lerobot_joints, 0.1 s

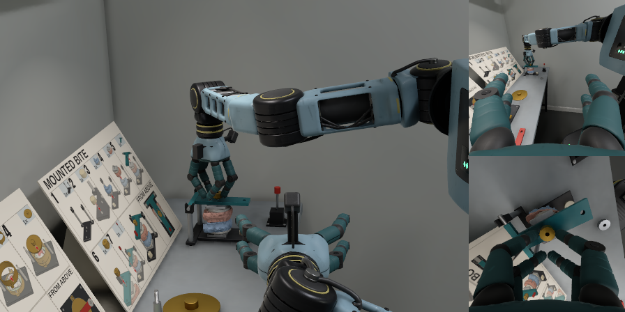R joints 82 13 92 71 -81 -87 150, 392 -625 118, 1 0 -100, -58 81 -1, 24, tips 18 -19 131, 19 20 131, -19 9 128, -19 -8 128. L joints 38 23 -22 86 -60 92 -156, 450 41 298, -34 -94 -7, -94 34 0, 112, tips 19 66 131, 19 -66 131, -19 -66 131, -19 66 131. Torso joints 749. Base. Camera 754 843 679, -26 -92 -30, -96 28 -3
{"right_j1.pos": 81.6, "right_j2.pos": 12.8, "right_j3.pos": 92.0, "right_j4.pos": 71.2, "right_j5.pos": -81.5, "right_j6.pos": -87.1, "right_j7.pos": 149.8, "right_grip.pos": 21, "right_thumb_x.pos": 18.0, "right_thumb_y.pos": -19.5, "right_thumb_z.pos": 130.6, "right_index_x.pos": 18.6, "right_index_y.pos": 20.5, "right_index_z.pos": 130.9, "right_middle_x.pos": -18.6, "right_middle_y.pos": 8.6, "right_middle_z.pos": 127.7, "right_ring_x.pos": -18.6, "right_ring_y.pos": -8.2, "right_ring_z.pos": 127.8, "left_j1.pos": 37.9, "left_j2.pos": 22.9, "left_j3.pos": -21.7, "left_j4.pos": 86.4, "left_j5.pos": -59.5, "left_j6.pos": 91.5, "left_j7.pos": -155.8, "left_grip.pos": 100, "left_thumb_x.pos": 18.6, "left_thumb_y.pos": 66.1, "left_thumb_z.pos": 131.0, "left_index_x.pos": 18.6, "left_index_y.pos": -66.1, "left_index_z.pos": 131.0, "left_middle_x.pos": -18.6, "left_middle_y.pos": -66.1, "left_middle_z.pos": 131.0, "left_ring_x.pos": -18.6, "left_ring_y.pos": 66.1, "left_ring_z.pos": 131.0, "t1.pos": 749.3, "forward.pos": 0.0, "left.pos": 0.0, "turn_left.pos": 0.0}

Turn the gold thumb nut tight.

{"right_j1.pos": 80.7, "right_j2.pos": 11.3, "right_j3.pos": 91.3, "right_j4.pos": 74.6, "right_j5.pos": -80.5, "right_j6.pos": -88.4, "right_j7.pos": 114.3, "right_grip.pos": 30, "right_thumb_x.pos": 18.0, "right_thumb_y.pos": -24.0, "right_thumb_z.pos": 130.6, "right_index_x.pos": 18.6, "right_index_y.pos": 24.8, "right_index_z.pos": 130.9, "right_middle_x.pos": -18.6, "right_middle_y.pos": 20.2, "right_middle_z.pos": 129.7, "right_ring_x.pos": -18.6, "right_ring_y.pos": -20.3, "right_ring_z.pos": 129.8, "left_j1.pos": 38.0, "left_j2.pos": 22.9, "left_j3.pos": -21.7, "left_j4.pos": 86.5, "left_j5.pos": -59.5, "left_j6.pos": 91.5, "left_j7.pos": -155.7, "left_grip.pos": 100, "left_thumb_x.pos": 18.6, "left_thumb_y.pos": 66.1, "left_thumb_z.pos": 131.0, "left_index_x.pos": 18.6, "left_index_y.pos": -66.2, "left_index_z.pos": 131.0, "left_middle_x.pos": -18.6, "left_middle_y.pos": -66.2, "left_middle_z.pos": 131.0, "left_ring_x.pos": -18.6, "left_ring_y.pos": 66.2, "left_ring_z.pos": 131.0, "t1.pos": 749.0, "forward.pos": 0.0, "left.pos": 0.0, "turn_left.pos": 0.0}
